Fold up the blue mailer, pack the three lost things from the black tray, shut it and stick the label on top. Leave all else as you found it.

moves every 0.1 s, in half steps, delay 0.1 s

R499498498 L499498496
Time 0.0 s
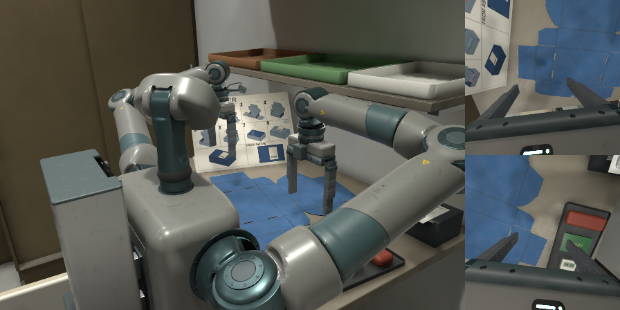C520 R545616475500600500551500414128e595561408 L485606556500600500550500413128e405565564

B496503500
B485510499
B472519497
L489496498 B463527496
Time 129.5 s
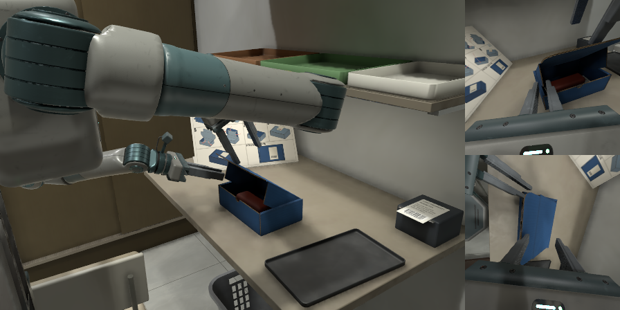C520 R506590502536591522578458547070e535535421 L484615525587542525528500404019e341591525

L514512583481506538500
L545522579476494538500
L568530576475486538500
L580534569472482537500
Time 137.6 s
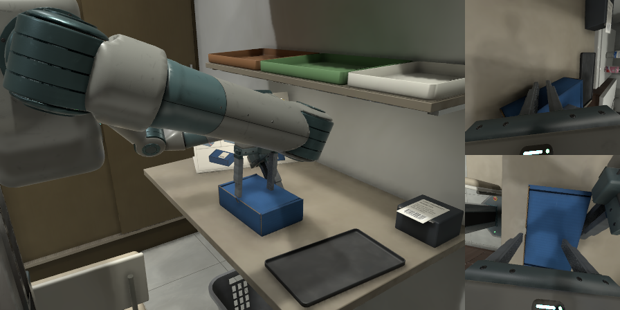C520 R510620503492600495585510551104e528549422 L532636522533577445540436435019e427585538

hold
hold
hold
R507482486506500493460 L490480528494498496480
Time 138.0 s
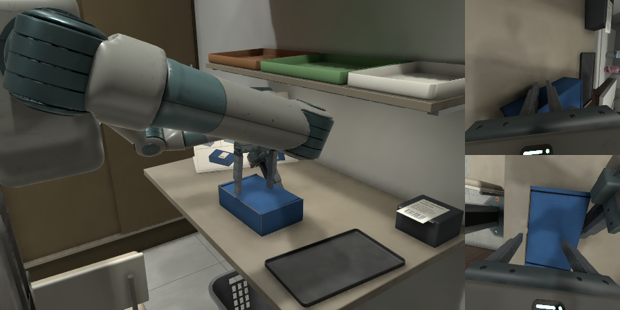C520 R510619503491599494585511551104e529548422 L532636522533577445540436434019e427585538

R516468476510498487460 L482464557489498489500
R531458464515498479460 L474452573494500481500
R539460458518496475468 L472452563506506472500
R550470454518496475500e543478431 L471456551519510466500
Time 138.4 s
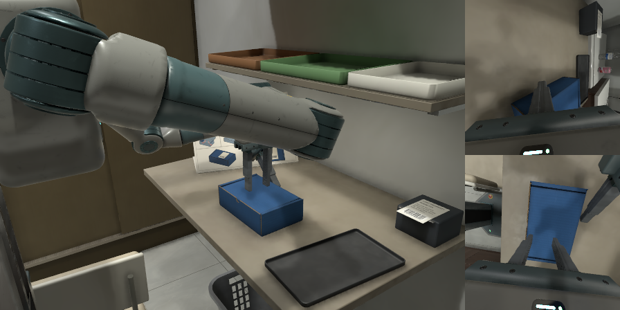C520 R513615500499600500585501552037e532547418 L529631531538572442536431437000e424584541

R560480452518496475500 L473456541525512462500
R567486451518498475500 L473458535529512460500
R567490453519498473500 L472458531529512460500
R567490453519498473500 L469462525530512462500
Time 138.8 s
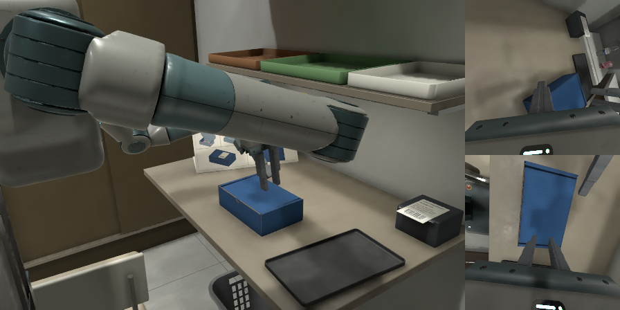C520 R523612492513599511583483553031e539544406 L525624538550570449517435426000e413585545

R568490455519496473500 L469466519533514463500
R569490453520496475500 L471472509536516470500
R569490453520496475500 L475478502541520479500
R569492453519496473500 L479484496544520486500
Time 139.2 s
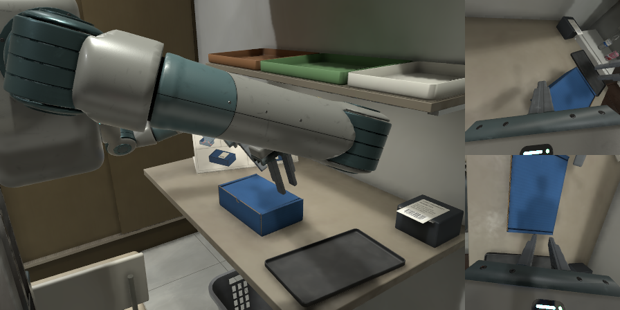C520 R534610485527594522578465552031e543543392 L520619542559569458499448415000e400587546

R570490454519496473500 L479486491546522490500
R570490454519498473500 L478488489546520490500
R570490454519498473500 L478490487546520490500
R569492453519498473500 L479490485547522489500
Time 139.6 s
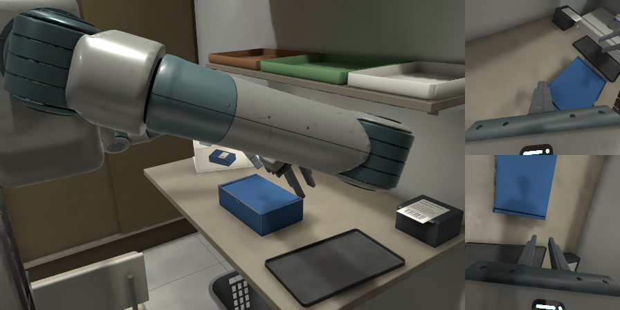C520 R546609478540586532571449548031e545544378 L517617541560574469486472405000e395585549

R570496454519496473500 L483490485547522489500
R571498456519496473500e494508416 L487490484546522492500
R571502458519496473500 L488494481544522497500
R570506459519496473500 L489494483543526504500
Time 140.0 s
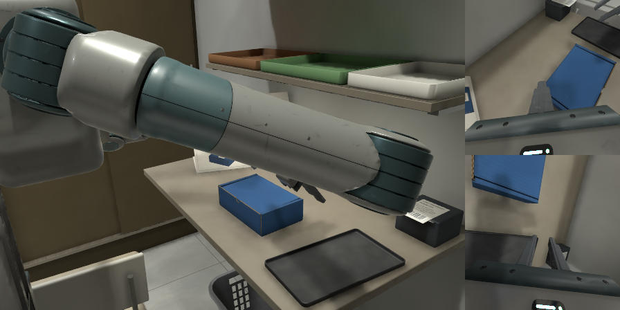C520 R557609471552575541561434543031e545545364 L514616539561577482474498404000e391584550

R570508461519496473500 L491494484541528511500
R572510460519498473500 L496494484540528514500
R573512462519498473500 L497496482539528517500
R573512462519496473500 L499498481540528518500
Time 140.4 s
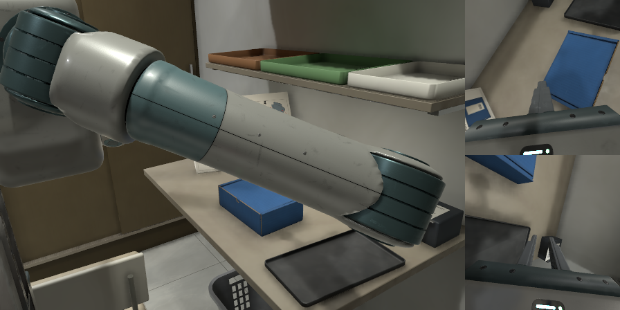C520 R569610465561562549550421537031e542548352 L513616536555583492459519411000e394581552

R570512461519496473500 L498496479540530518500
R570512461521496472500 L501496480540530518500
R571512463522496474500e471532456 L501496480540528518500
R569512463520496475500 L501498480538528519500
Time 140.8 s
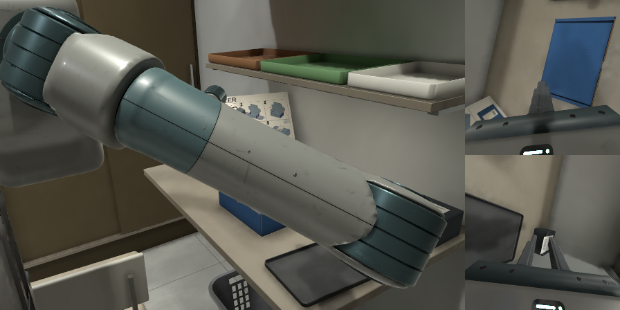C520 R581613459568546557537411528031e538553342 L514615533546589503443532425000e402578554

R566510465518498475500 L500498478538528519500
R558512468514498477500 L501498480540528518500
R547508472513498480500 L501496480537528517500
R529506482 L501496487527520513500
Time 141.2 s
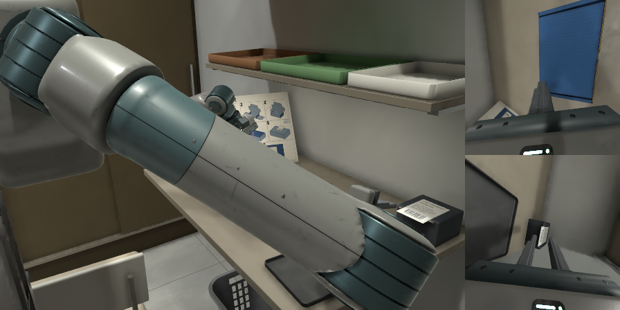C520 R592615454573531561524405520031e533559336 L514615530538591517429540443000e412576554

R515502490
hold
hold
hold
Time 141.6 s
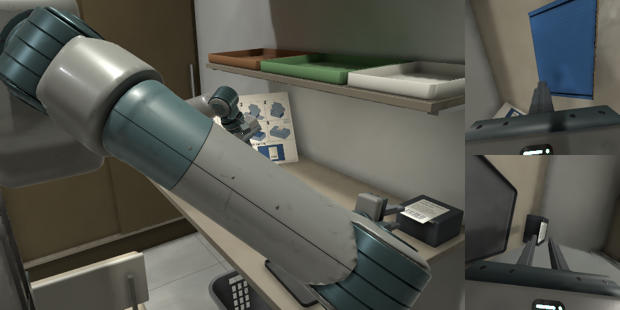C520 R595615452573526563520404517031e531561334 L514615529535591522423542452000e418575553

hold
L497498499
hold
L496500500
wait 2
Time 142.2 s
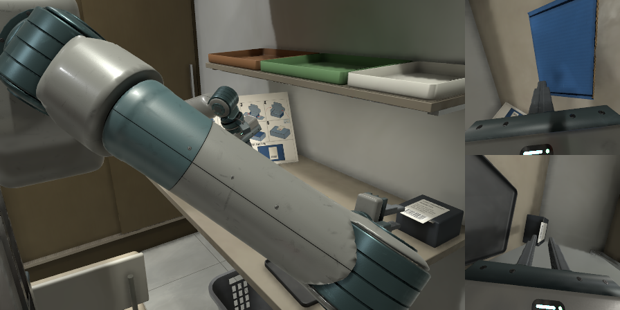C520 R595616452573526563520404517031e531561334 L514615529535591522423542452000e418575553

hold
R520508511
R541520527502500499500
R559526539e510518563
R566528545
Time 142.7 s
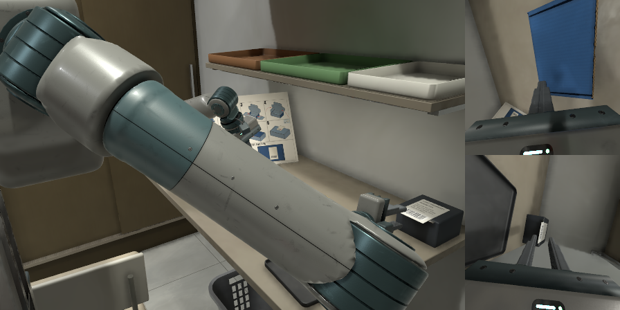C520 R598617454573526563520403517031e531563336 L514615529535591522423542452000e417575553

R562518546 L498498501
R554512543500502500500
R535504529
hold
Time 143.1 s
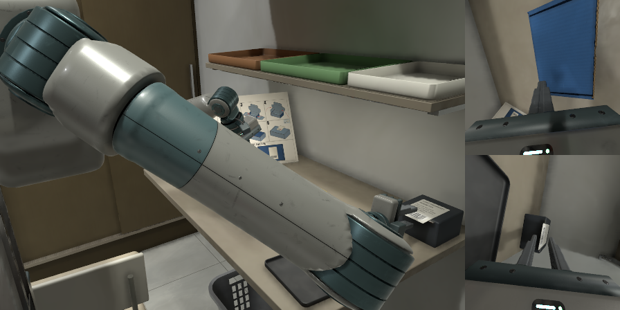C520 R608621461573526563520403516031e532565347 L514616529535591522423542452000e417575553

hold
hold
R498498501
hold
R498498501500500500468
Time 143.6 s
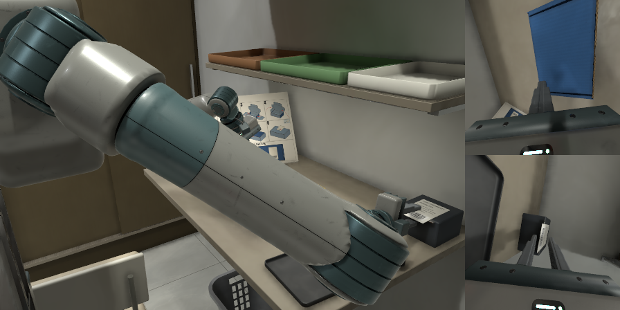C520 R611621463574526562520403516031e533566350 L514615529535591522423542452000e417574553

hold
hold
hold
R495484498
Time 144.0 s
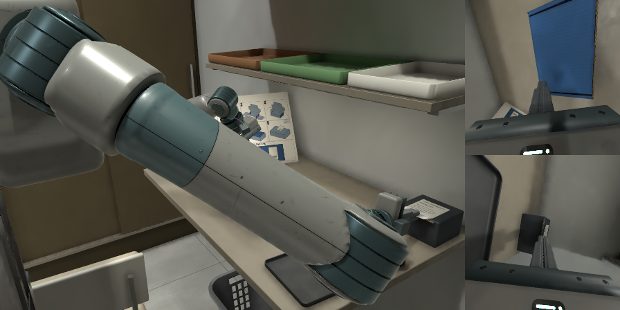C520 R611621463574525562520403515000e533566350 L514615529535591522423542452000e417574553

R491456495
R474428485
R444414469496498500500e520440442
R414422474e514450445
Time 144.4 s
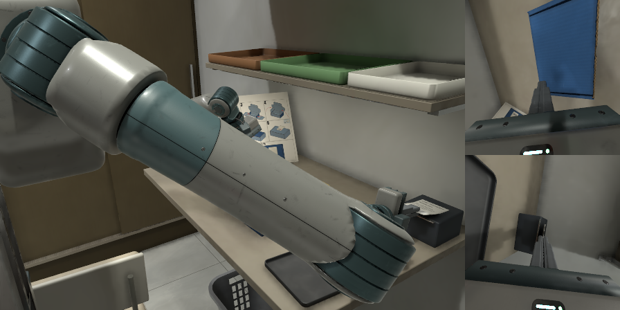C520 R609614462574526562520403516000e535560344 L514616529535591522423542452000e417574553

R390448499e506474472
R374472530498498501500
R369484549498498501500
R364490557498498501500
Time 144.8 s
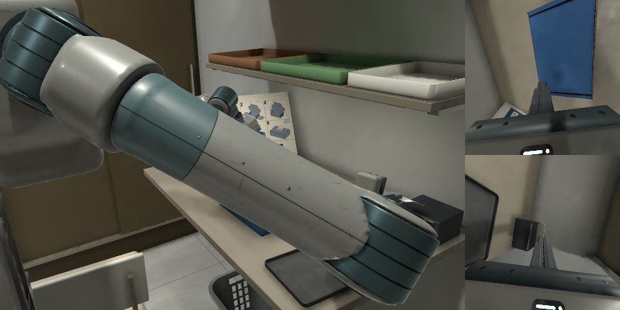C520 R592606462573527562520404517000e535558342 L514615529535591522423542452000e417574553

R362492558498498501500
R362492558498498501500e491542558
R364490557e490542565
R364494557499498503500e484546573
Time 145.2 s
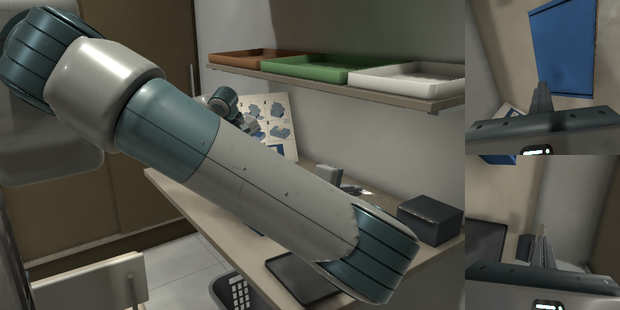C520 R573605471573528563521404519000e534563347 L514615529535591522423542452000e417574553

R364496559e478550578
R365498561e472556585
R366502563e463560590
R366506563498498501500e457560595
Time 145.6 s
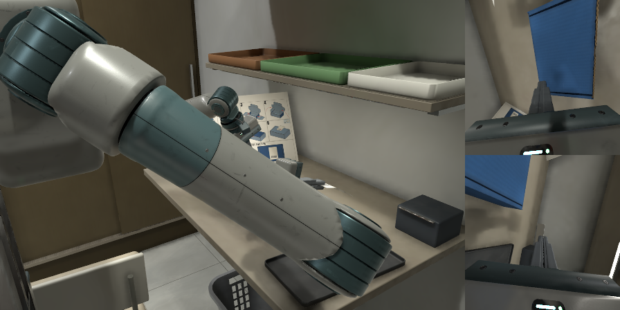C520 R551605480572529563522404519000e531571359 L514615529535591522423542452000e417574553

R368508564e451558598
R370510563e445556600
R374510562e440552598
R385510557499500503500e441546589
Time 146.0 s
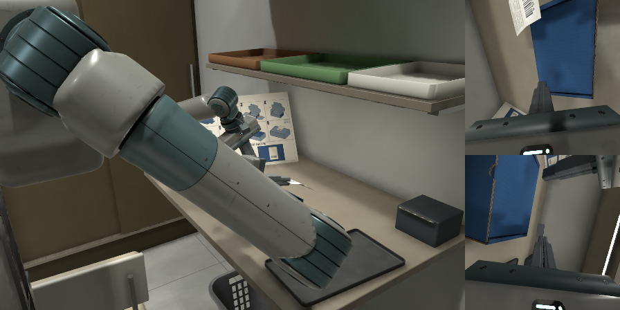C520 R527607492571530564522405521000e521583378 L514615529535591522423542452000e417575553

R401508549e446536576
R427506534
R458502519
R481500506
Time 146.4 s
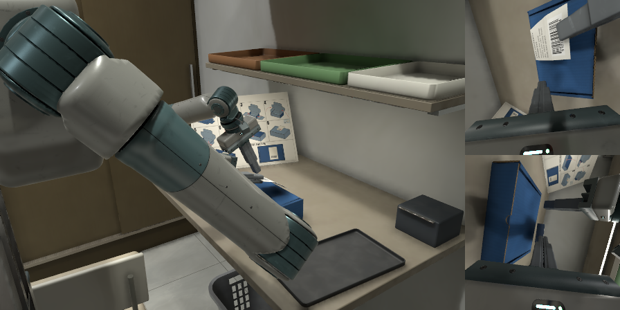C520 R513608500571531563523405521000e514587388 L514615529535591522423542452000e417574553

hold
hold
hold
R500512500500498500500 L509500485
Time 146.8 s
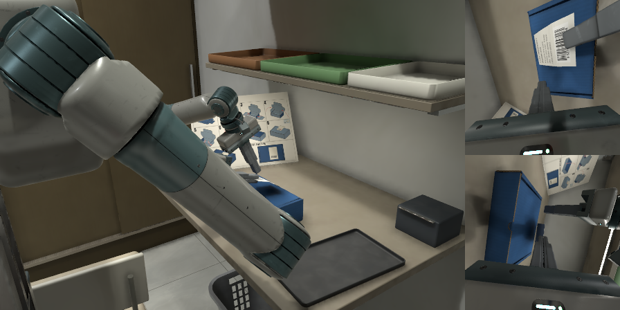C520 R511608501571531563523405521000e513588389 L514615529535591522423542452000e417574553

R500524500 L520502475
R498538496 L534504460502500499500
R495542493 L541506451
R490540491 L545508445
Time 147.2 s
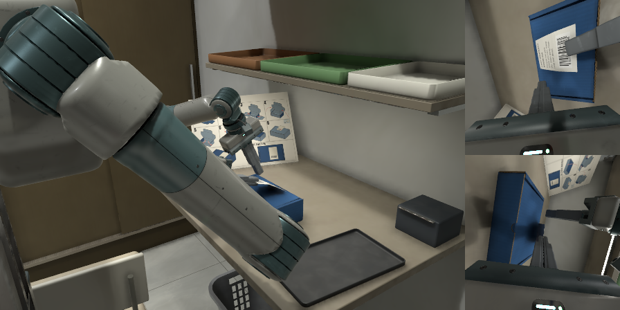C520 R511612501570531564523405521000e511590388 L517616525535591522423542452000e423576549

R487536488 L545510445
R485528489e493508492 L539512447
R485522489e496506495 L532516452
L528516458
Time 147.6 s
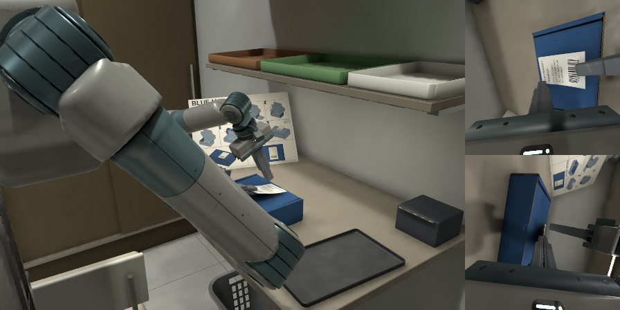C520 R509618500570531564523405521000e509592387 L524618518535591523423542452000e429577545

L523516465
L514520475
L506524487
L500520494
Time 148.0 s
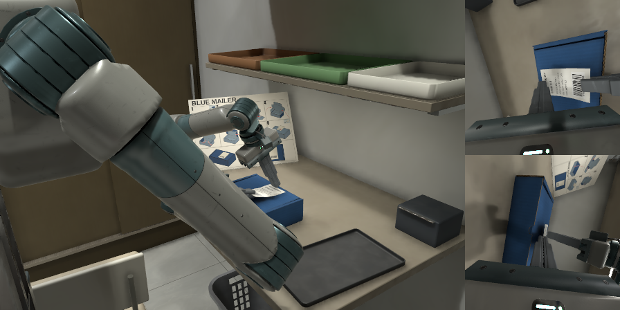C520 R508620499570531564523405521000e509592387 L528621512535591523423542452000e433579540

hold
hold
hold
R497500499500498500512
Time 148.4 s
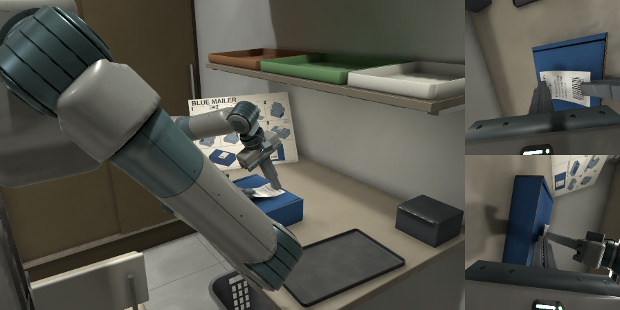C520 R508620499570531564523405521000e509592387 L528622512536590523424543452000e433580539

hold
hold
hold
R489496489
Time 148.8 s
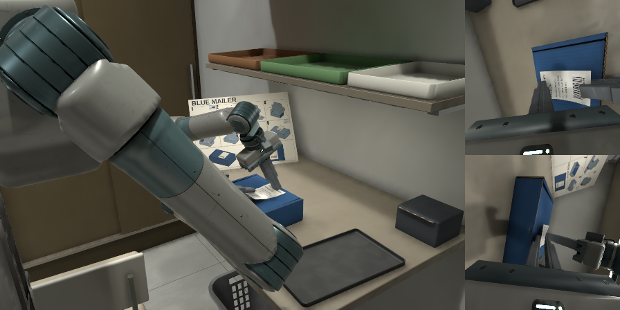C520 R508620499570531564523405521012e509592386 L528623512536590523423543452000e433580539

R468494474498500501500
R449496458495500504500
R439504445492500507500e480518478
R451522444489502511500e485514474
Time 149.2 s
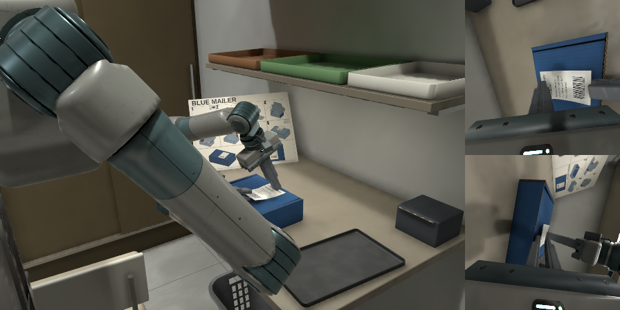C520 R504619496570532564524405522012e508593385 L528623512536590523423543452000e433580539

R474546452488502513500e492510471
R501556470488502513500 L491508493498500505500
R520550490491500510500 L475510482494500511500
R525534503 L459510473490500517500
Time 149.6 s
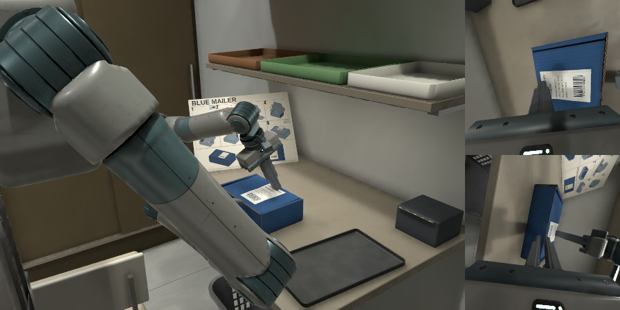C520 R499625488568541562530409527012e505595381 L528623512536590523423543452000e433580539

R517518504 L448512467487500520500
L439514462486500523500
L439514462484502524500
L442514463485502526500
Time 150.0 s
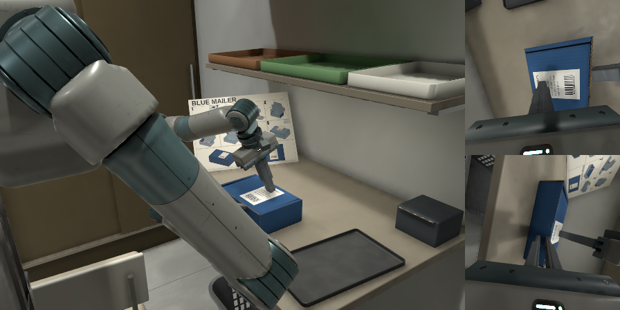C520 R501628489567542561531409529013e506595380 L522623508528594518421534449000e433581539

L442514463485500526500
L439514462485500526500e504494505
L439514460483500528500e506482515
L445514464486500523500e505480517
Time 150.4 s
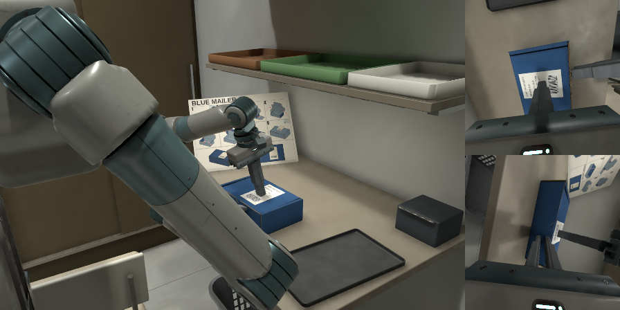C520 R501629488567543561531410529012e506595379 L514623503518598511417521448000e433581538

L460512475490500517500
R505502502
hold
L486510493
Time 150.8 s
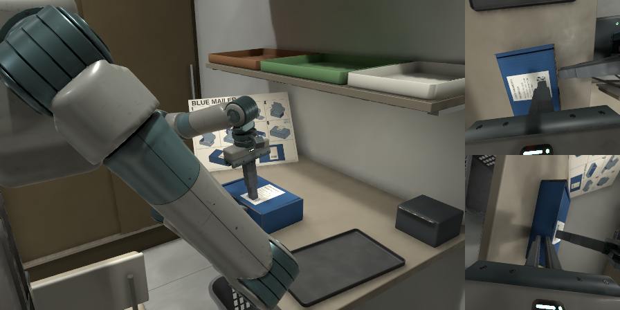C520 R501629489567543561532410529012e506595379 L509624499509599506416511447000e434578541

hold
R503502503501500502538 L490508496500502504540
L495496498499502503540e506484510
R505494502500502500500 L496484500499500503536e514466524
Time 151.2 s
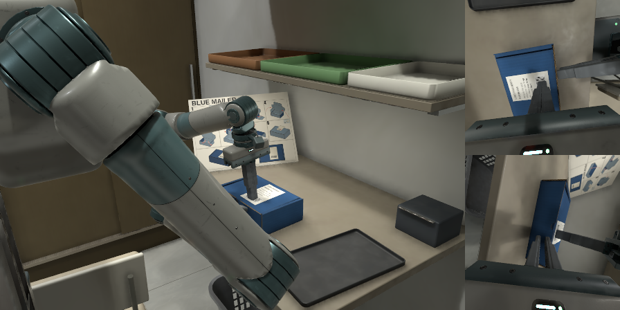C520 R501630488566544561532410530019e506595379 L509624499509599506416511447014e434578541

R498486496498504505500 L494456507498496501500e517442543
R492484490495508509500 L484434513499492498500e515422559
R487484484494512513500 L463428537499488498500e491404584
R479480480493512516500 L444442564500484496500e458408593
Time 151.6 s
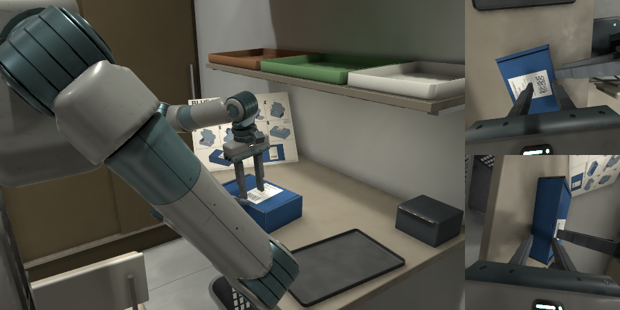C520 R501629488566546559535411530050e506595380 L508619500509599506417510445050e436571546

R479478480493514516500 L428458583500482496500e424430589
R481476484493514516500 L423468592500482496500
R481474486493514516500 L422470594500484496500
R485472484493514516500 L422472594500484496500
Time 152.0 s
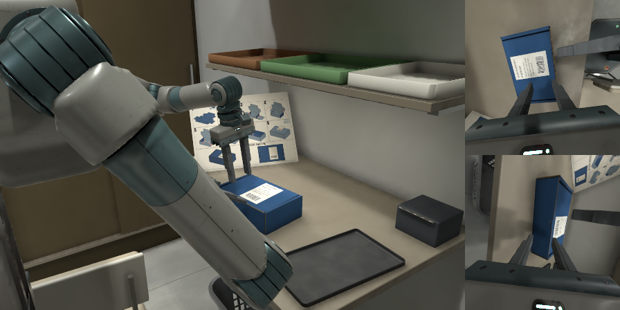C520 R498626485566554553545416530050e504597382 L498611512511599507422513438050e427558561

R485472484493514516500 L423472592500484496500
R485470484493512516500 L424472589500484496500
R486470486493512516500 L432474582500486496500
R488472486493512514500 L441478572500488496500
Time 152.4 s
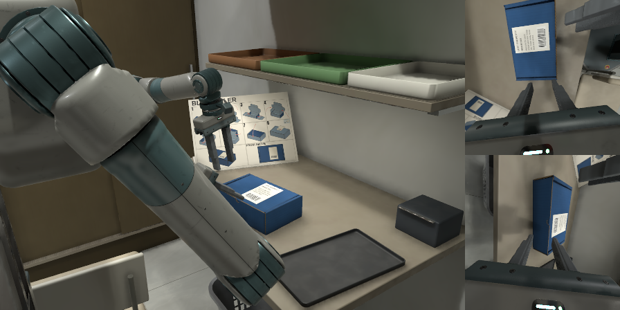C520 R496621483565561546554421529050e501598386 L486607527513599508429515431050e408552570

R491480489496510510500 L460484546501492497500
hold
hold
hold
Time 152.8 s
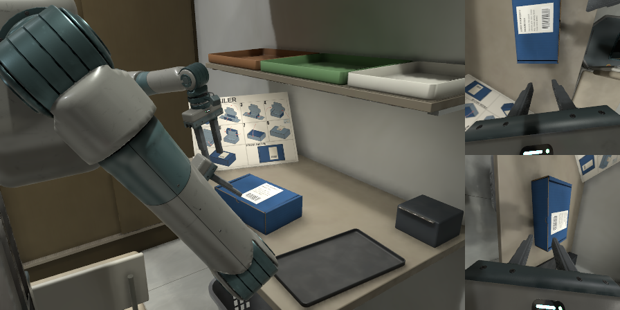C520 R494618482563567540561426529050e499598389 L479604537515598509433517428050e396548574

R499498498 L498498496
hold
hold
hold
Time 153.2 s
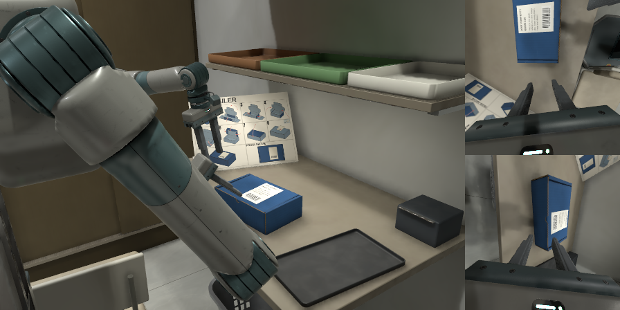C520 R494618482563567540561426528050e499598389 L479604537515598509433517428050e396548574

hold
hold
hold
hold
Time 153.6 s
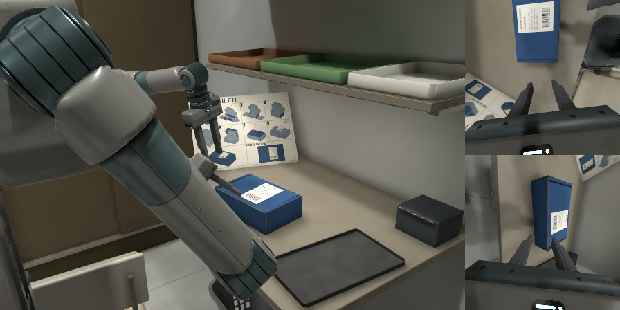C520 R494618482563567540561426528050e499598389 L479604537515598509433517428050e396548574

hold
hold
hold
hold
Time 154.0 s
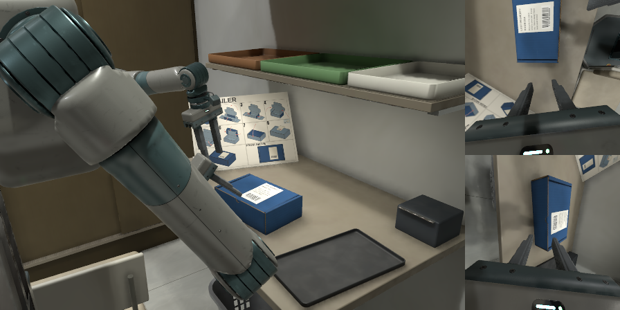C520 R494618482563567540561426528050e499598389 L479604537515598509433517428050e396548574

done
